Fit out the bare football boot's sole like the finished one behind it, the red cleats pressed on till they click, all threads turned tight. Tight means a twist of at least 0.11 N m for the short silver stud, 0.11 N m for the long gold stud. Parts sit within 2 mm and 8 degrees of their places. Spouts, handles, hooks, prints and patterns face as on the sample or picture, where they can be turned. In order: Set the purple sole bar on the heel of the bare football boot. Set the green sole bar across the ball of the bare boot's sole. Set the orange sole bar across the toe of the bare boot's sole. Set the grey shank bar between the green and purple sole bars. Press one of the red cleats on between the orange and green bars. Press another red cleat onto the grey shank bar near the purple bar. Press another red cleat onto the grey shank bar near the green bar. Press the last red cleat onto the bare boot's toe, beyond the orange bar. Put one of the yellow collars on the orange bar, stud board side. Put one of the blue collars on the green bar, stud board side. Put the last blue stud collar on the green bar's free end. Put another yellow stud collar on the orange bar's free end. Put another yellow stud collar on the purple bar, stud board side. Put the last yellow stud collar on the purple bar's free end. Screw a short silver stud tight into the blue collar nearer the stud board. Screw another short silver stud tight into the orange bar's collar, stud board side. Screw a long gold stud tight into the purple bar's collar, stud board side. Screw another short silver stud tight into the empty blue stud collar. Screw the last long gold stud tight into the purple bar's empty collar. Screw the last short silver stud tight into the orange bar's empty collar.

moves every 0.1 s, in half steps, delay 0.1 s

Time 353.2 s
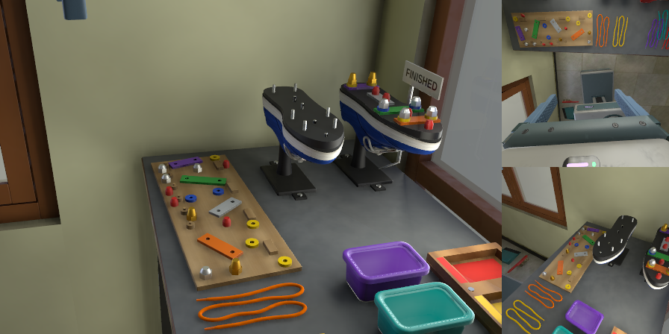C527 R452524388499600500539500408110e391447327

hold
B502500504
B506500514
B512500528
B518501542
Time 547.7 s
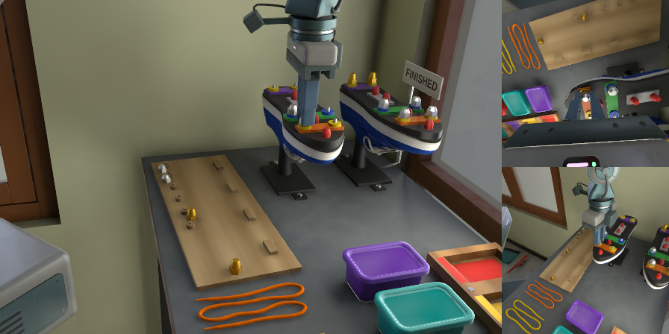C527 R522572437500600500483500598016e472471377

hold
hold
R499500499500534500500
R499500499501570501500
R500500500501594501500
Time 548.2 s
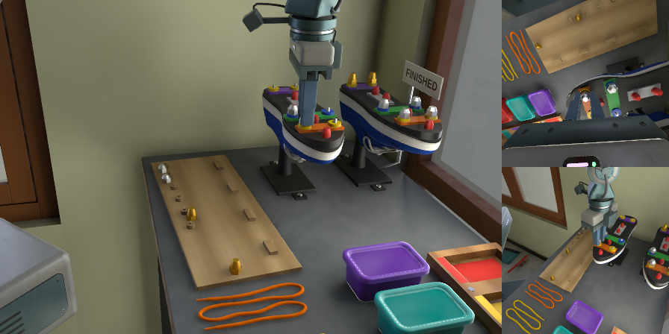C527 R522572437500600500499500600015e471471378

R500500500500606500500
R500500500500610500500
R500500500501612501500
R500500500501612501500
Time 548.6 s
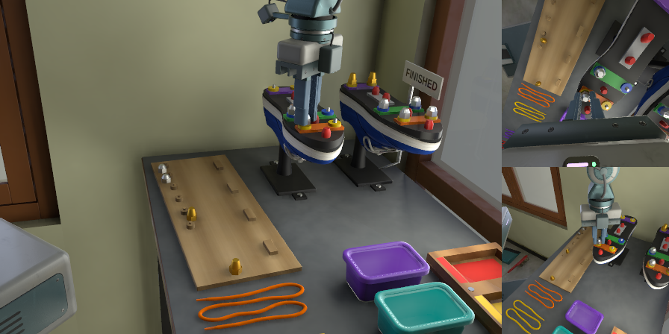C527 R522572437500600500570500572015e467469383

R500500500500612500500
R500500500500612500500
R500500500500612500500
R500500500503612500500
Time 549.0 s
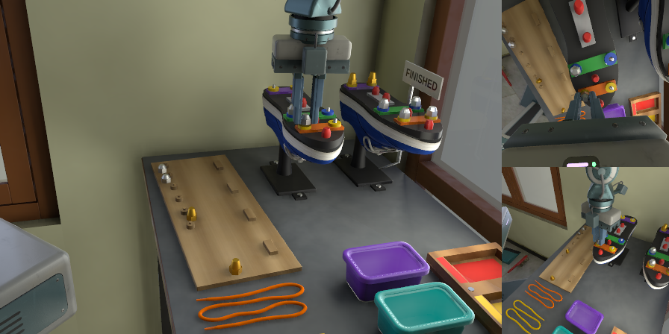C527 R522572437500600500600500496015e463469388

R500500500503612500500
R500500500501612501500
R500500500501612501500
R500500500500612500500
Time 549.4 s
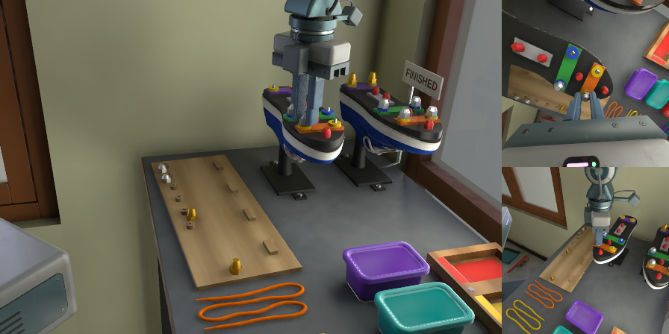C527 R522573437500600500564500423015e459469393

R500500500500612500500
R500500500501612501500
R500500500501612501500
R500500500501612501500
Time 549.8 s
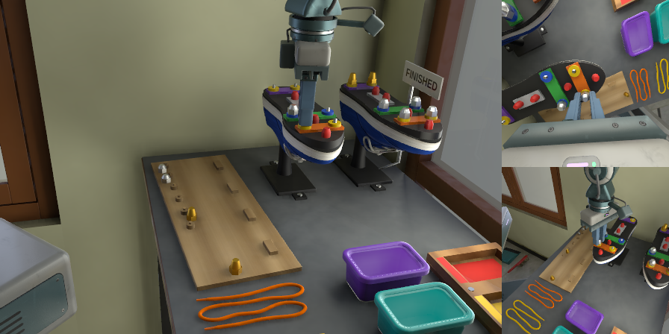C527 R522573437499600500486500401015e456469399

R500500500500612500500
R500500500500612500500
R500500500501612499500
R500500500501610499500
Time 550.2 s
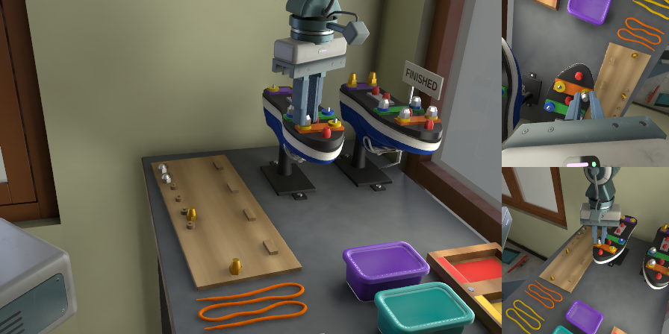C527 R522573437500600500417500444015e452471405

R500500500501610501500
R500500500501606501500
R499500499500592500500
R499500499500556500500
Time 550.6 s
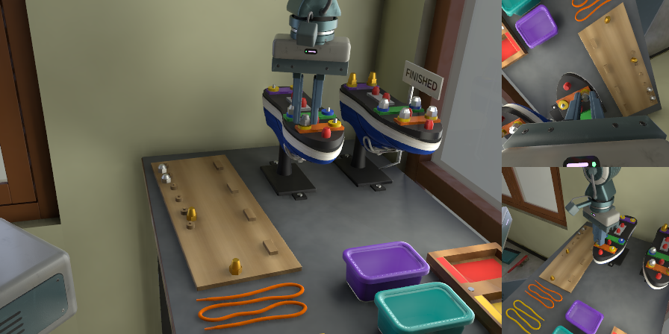C527 R522573437500600501402500519015e448473411

R499500499500520500500
hold
hold
R497500500500472500512
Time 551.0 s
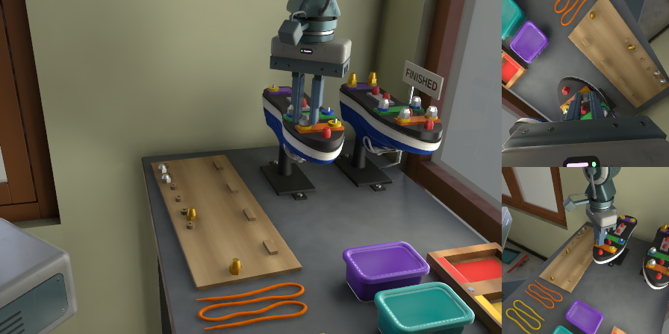C527 R522573437500600501407500536015e447474413

R497500500500442500500
R500500500500416500500
R501500499499398499500
R501500499499390499500
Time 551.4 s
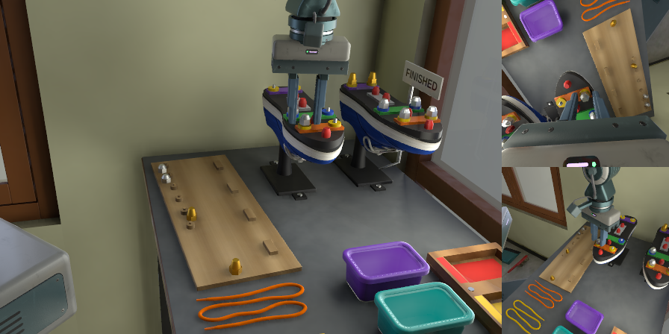C527 R522573437500600501401500489027e449473410

R500498500500388500500
R500498500500388500500
R500500500499388499500
R500500500499388499500
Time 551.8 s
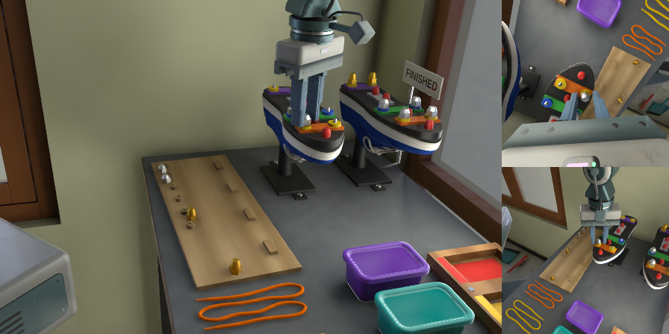C527 R522573437500600501441500419027e453470403

R500500500500388500500
R500500500500388500500
R500500500499388499500
R500500500499388499500
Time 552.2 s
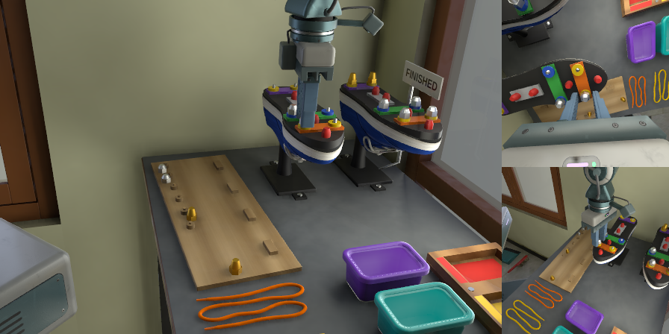C527 R522573437500600501520501402027e456469398

R500500500497388500500
R501500499497388500500
R500500500500388500500
R500500500500388500500
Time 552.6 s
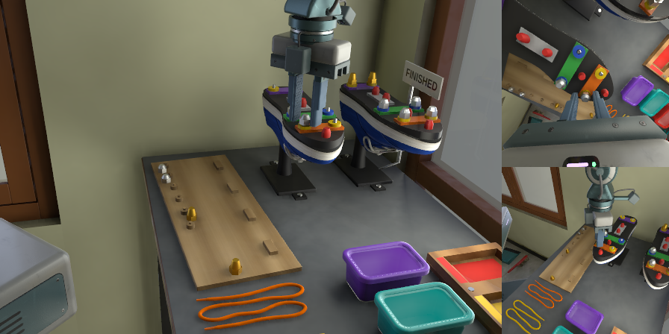C527 R522573437500600500586500449027e460469393

R500500500499388499500
R500500500499388499500
R500500500500390500500
R501500499500390500500
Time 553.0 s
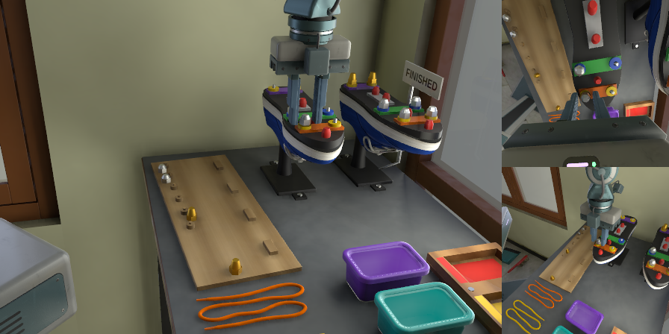C527 R522573437500600500595500530027e464469387

R500500500499388499500
R500500500499388499500
R500500500497388500500
R500500500497388500500
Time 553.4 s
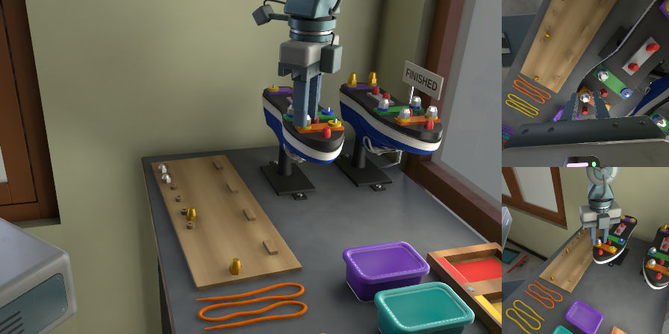C527 R522573437500600500542499591027e468470382

R500500500500398500500
R499500499500436500500
R499500499500476500500
hold
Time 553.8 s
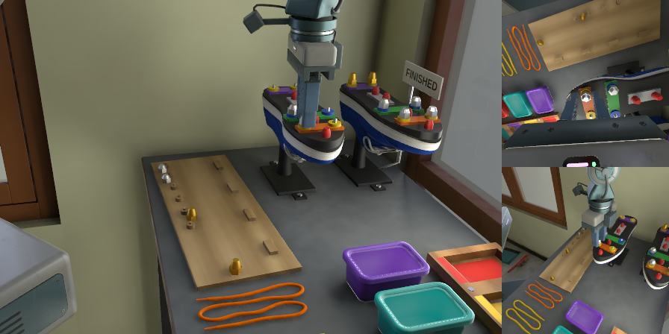C527 R522573437500600500484500599027e472471377

R500500500500502500473
hold
hold
R500500500500500500500
hold
